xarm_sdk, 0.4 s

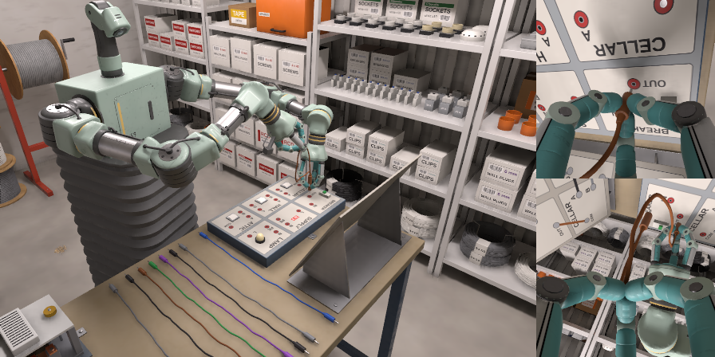R 575 179 307, 38 52 -77, -81 59 0, 0, tips 0 -9 134, 7 4 133, -6 4 134. L 550 329 90, 2 -30 -95, -9 95 -30, 7, tips 0 10 145, 10 -6 146, -10 -6 146. Base. Camera 1012 -833 841, -41 76 -50, 88 47 -1
right.set_servo_cartesian([575.2, 178.5, 307.0, -179.8, 40.0, -126.2])
right.set_gripper_position(0)
right.move_thumb(0.0, -8.7, 133.8)
right.move_index(6.6, 3.8, 133.5)
right.move_middle(-6.2, 4.1, 134.1)
left.set_servo_cartesian([550.1, 328.9, 89.9, -162.7, -0.7, -174.6])
left.set_gripper_position(41)
left.move_thumb(0.0, 10.2, 145.4)
left.move_index(10.3, -6.2, 145.7)
left.move_middle(-10.5, -5.9, 145.8)
base.move(0.0, 0.0, 0.0)

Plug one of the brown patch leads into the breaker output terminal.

right.set_servo_cartesian([575.3, 178.5, 307.0, -179.8, 40.0, -126.2])
right.move_thumb(0.0, -2.1, 129.4)
right.move_index(-2.2, -1.7, 126.8)
right.move_middle(3.6, -2.2, 126.9)
left.set_servo_cartesian([551.8, 326.9, 78.9, -162.7, -0.5, -174.4])
left.set_gripper_position(56)
left.move_thumb(0.0, -6.7, 135.5)
left.move_index(-14.5, 5.1, 127.8)
left.move_middle(14.6, 6.2, 127.8)
base.move(-0.2, 0.0, 0.0)
